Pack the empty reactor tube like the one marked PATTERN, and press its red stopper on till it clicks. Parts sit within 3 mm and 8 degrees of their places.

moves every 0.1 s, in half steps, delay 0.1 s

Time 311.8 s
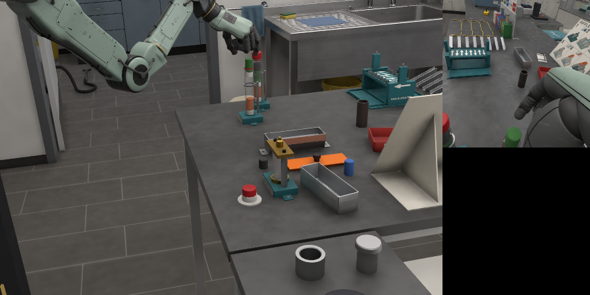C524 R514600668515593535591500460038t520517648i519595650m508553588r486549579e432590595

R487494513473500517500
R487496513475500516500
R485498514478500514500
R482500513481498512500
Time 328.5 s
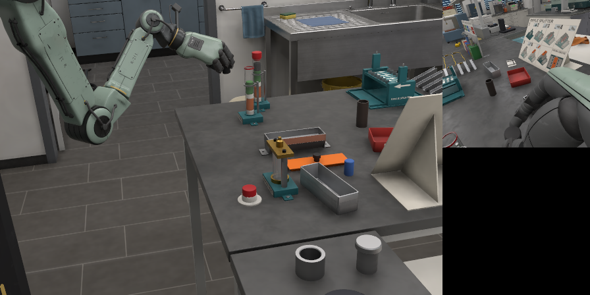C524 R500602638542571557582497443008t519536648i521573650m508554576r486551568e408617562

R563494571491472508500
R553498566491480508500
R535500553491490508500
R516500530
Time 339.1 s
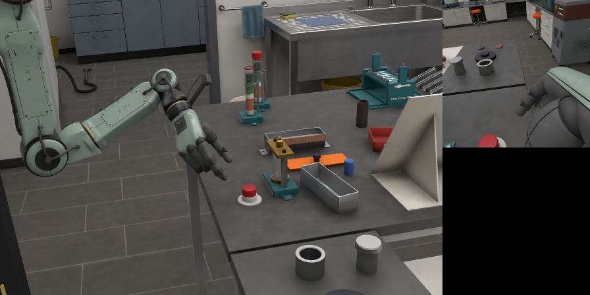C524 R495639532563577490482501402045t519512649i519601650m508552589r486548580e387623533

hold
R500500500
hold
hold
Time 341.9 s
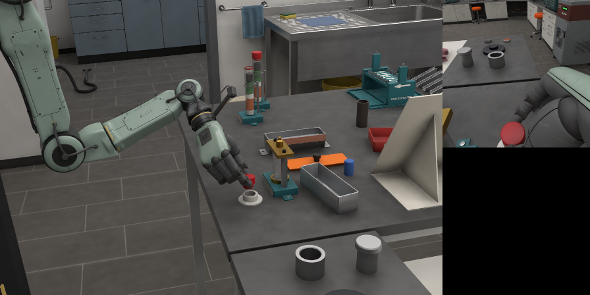C524 R508643530560579490483500402014t515530648i522576650m508552584r486548574e397622537

R500422561500490500500t510543483i507459480m500500496r500501497
R499440578500480500500m500500496r500501497
R499458590500472500500r500501497
R497470594500466500500m500501498r500501497
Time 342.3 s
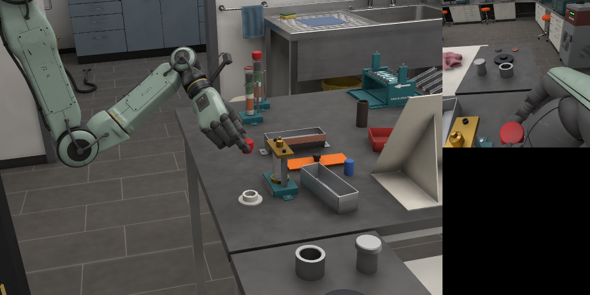C524 R508626543561579495491500400015t520530649i521576650m508552579r486549571e404622542

R498476595500464500500
R501478596500464500500m500502498r500502498
R502478598502462499500
R499478597502462499500
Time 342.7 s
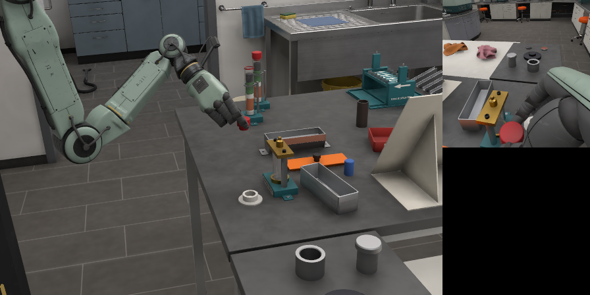C524 R507619567560579512520500402016t521530649i521576650m508553576r486551567e405621546

R499478597502464499500
R499476597502464499500
R499478597500462500500
R501478596500462500500
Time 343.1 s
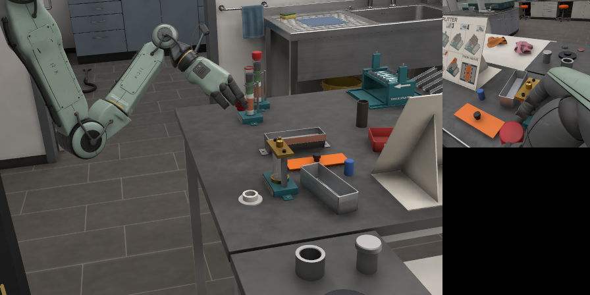C524 R507615587556579526543500410016t521530649i521576650m508554576r486552567e406620550

R501476596503464501500
R501476596503464501500
R502478598502462499500
R502478598502462499500
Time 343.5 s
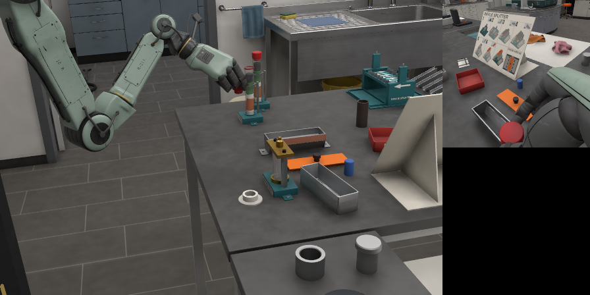C524 R506609609546579541566500425016t521530649i521576650m508554576r486552567e410618556

R502478598500464500500
R505478598500468500500
R508480601502474499500
R516486601503484501500
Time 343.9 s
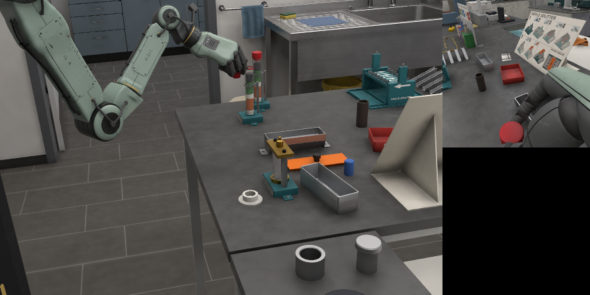C524 R507604634533579552585500447016t521530649i521576650m508554576r486552567e417613567

R521490598
R523496580
R521500557
R513502529
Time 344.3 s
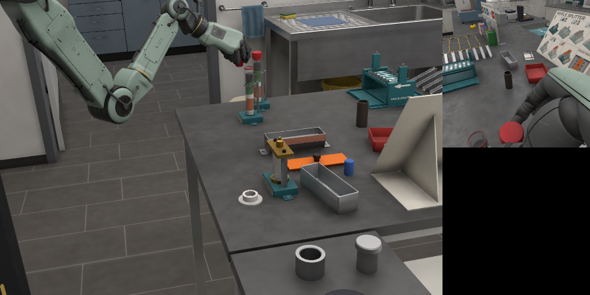C524 R510602652530579554587500451016t521530649i521576650m508554576r486552567e422608577

hold
hold
hold
hold
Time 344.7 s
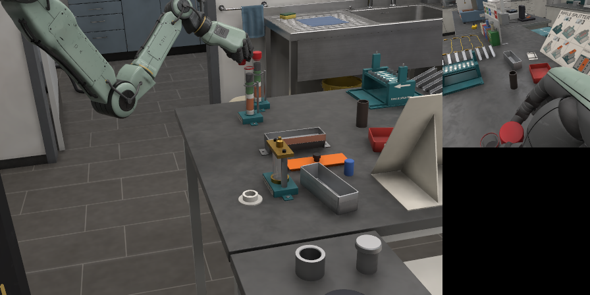C524 R512603656530579554587501451016t521530649i521576650m508554576r486552567e423606579

hold
R515504521499500503500
R527508540500500504500
R528512541499500506500
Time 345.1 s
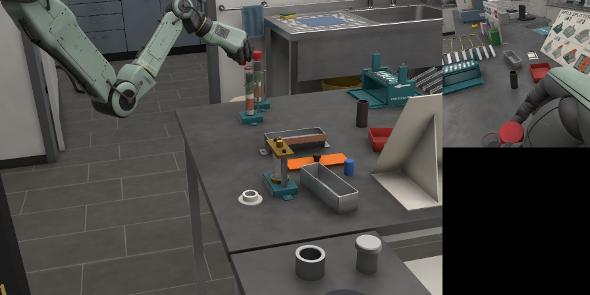C524 R513603658529579554587501451016t521530649i521576650m508554576r486552567e424605580

R522516536499500506500
R513516520
R504514507
R501512502t504543482
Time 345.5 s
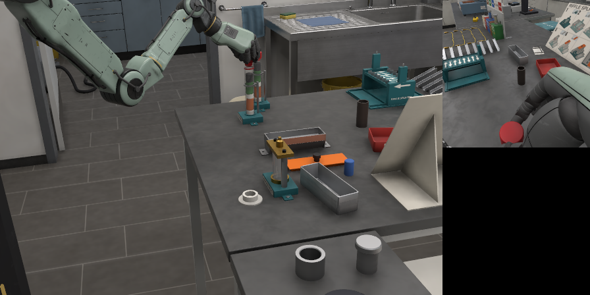C524 R518607665526581553587504451016t521530649i521576650m508554576r486552567e428600585

R500514500
R500516500
R500516500
R500514500498500501500
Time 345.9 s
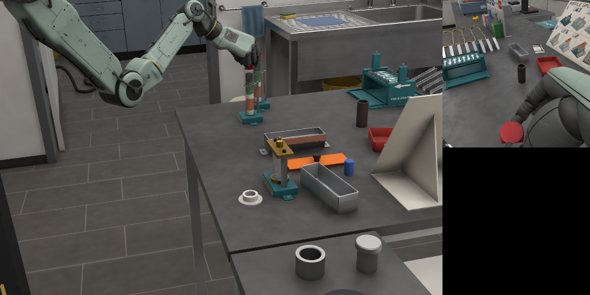C524 R518610666526580553587504451016t520530648i521576650m508554576r486552567e427601584

R500514500
hold
R500514500
hold
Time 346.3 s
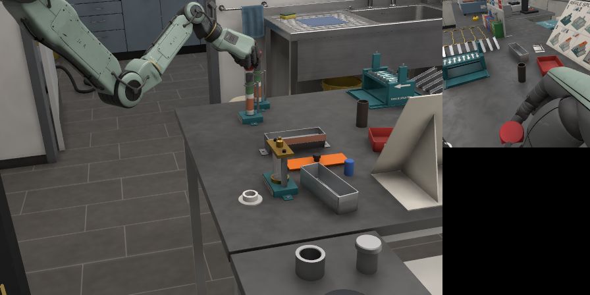C524 R518611666527580553587504451016t521530648i521576650m508554576r486552567e427601585

hold
R500508500499500503500t502523494i504478493
R500502500t499500500i500499500
R500502500t500499500i500501500
R500502500500500500500
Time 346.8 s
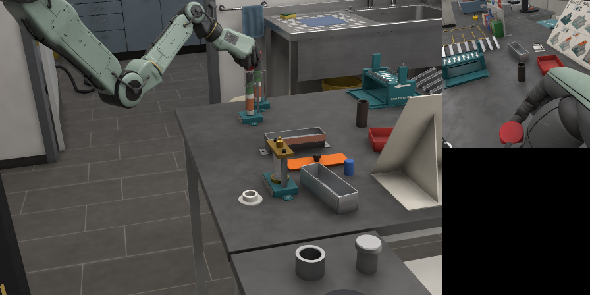C524 R518611665526580553587504451017t520529649i521577650m508554576r486552567e427601585

Rt500500499
R500496500i499501500
R500472500t500497500i499505500m500500501r500500501
R497450502t500495500i499510499m500499506r500498505
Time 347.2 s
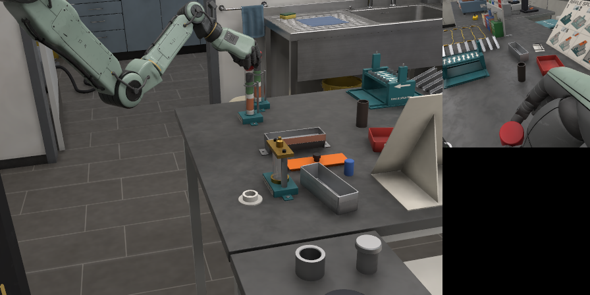C524 R518611665526580553587504451020t520527648i521579650m508554576r486552567e427601585

R480456513t499492500i499512499m500498509r500498506
R462478522t499492500i499511500m500498509r500499506
R456492525t500493500i500509500m500500507r500499507
R463502523t500496500m500501505r500499506
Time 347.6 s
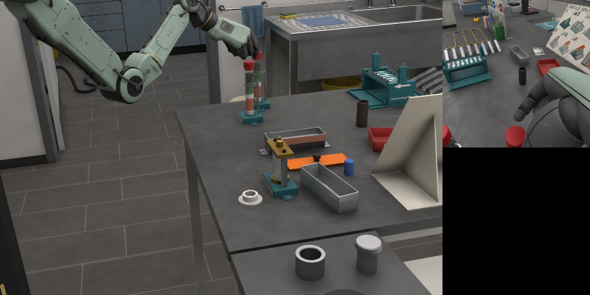C524 R514602668526580554587504451032t520520648i519591649m508552584r486550573e427599588

R478510514i500502500r500498505
R495514503
R502518499501498502500
R502520499500498504500t500501500
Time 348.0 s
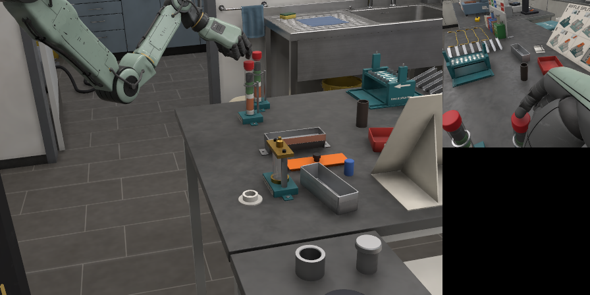C524 R508604671526580553587504451039t520516648i519596650m508553589r486548579e424600589

R500524500499500506500m500500501
R499532503500500507500
R500540504501500509500i498502500
R500546504499500510500
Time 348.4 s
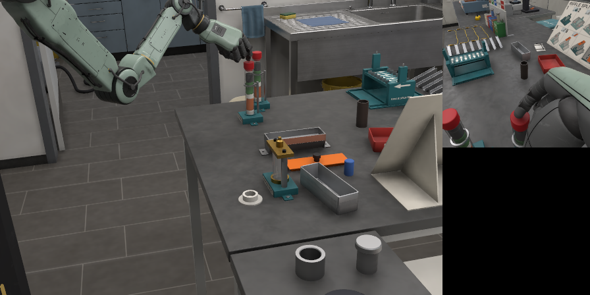C524 R509605671525580554587505451038t520517648i521595650m508553590r486548579e424600588

R501548506i497502501
hold
R501546509498498513500
Ri495504501
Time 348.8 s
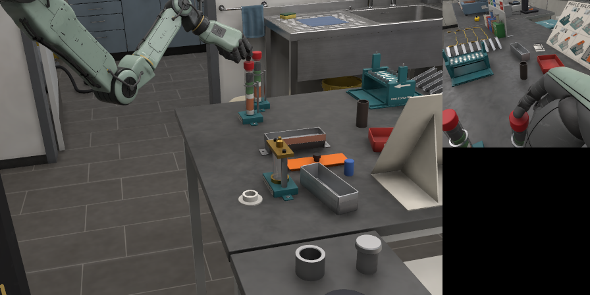C524 R509605670527580554587505451037t520517648i523594650m508553590r486548579e424600588

Ri494504501
R503542508t500498501i494506501
R500520507498498508500t500494501i493511500
R501496506498500501500t500491500i492516499
R504480502t500490500i492520498
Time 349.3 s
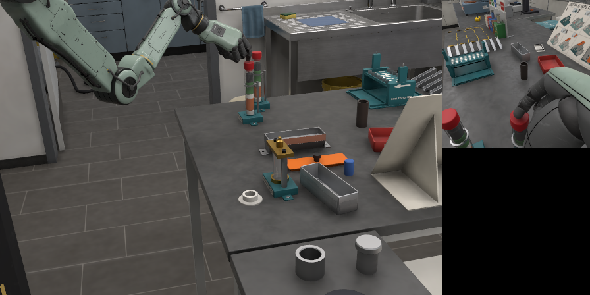C524 R508605671526580554587504451040t520515649i521596651m508553590r486548579e424600588

R500466496i496518497
R487452482i501501499
R474448469i503494501
R462448458i503492501
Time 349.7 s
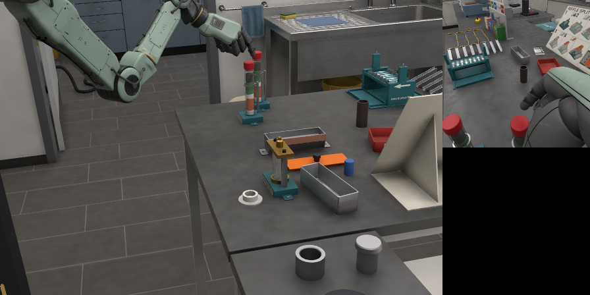C524 R508598670526580553587504451060t520505649i516615649m508553590r486548579e425599590

R453452447i502496501
R446458439
R446464439
R457474449
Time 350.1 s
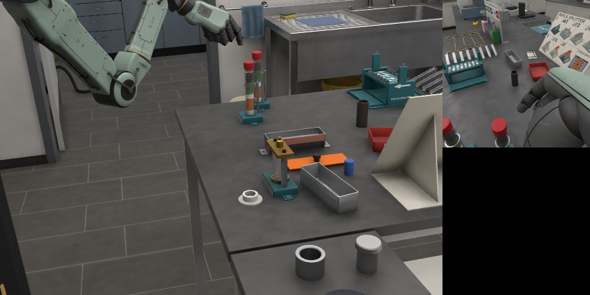C524 R497587658526580554587505451057t520505649i519608650m508553590r486548579e421602587

R472482466
R486492485
hold
R500502500
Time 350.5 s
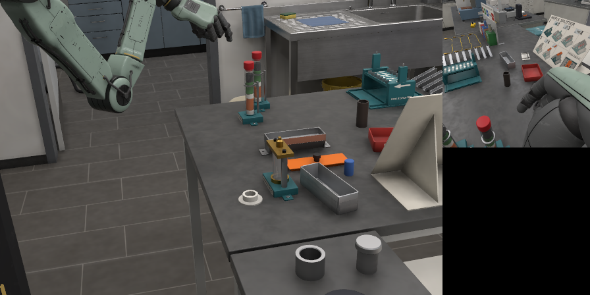C524 R491583650526580554587505451057t520505649i519608650m508553590r486548579e419604585

hold
R499500498
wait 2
R499498498
hold
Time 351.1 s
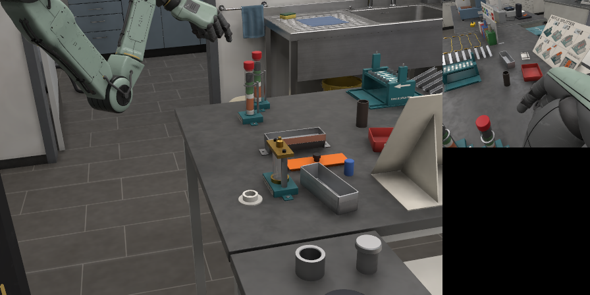C524 R490583650526580554587505451057t520505649i519608650m508553590r486548579e419604585

hold
hold
hold
hold
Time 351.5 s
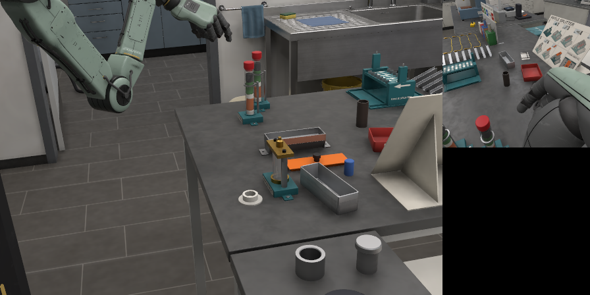C524 R490583650526580554587505451057t520505649i519608650m508553590r486548579e419604585

hold
hold
hold
hold
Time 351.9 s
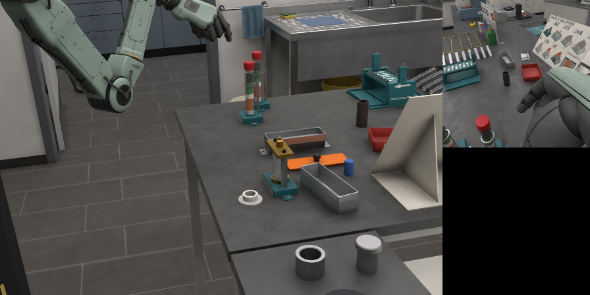C524 R490583650526580554587505451057t520505649i519608650m508553590r486548579e419604585

done
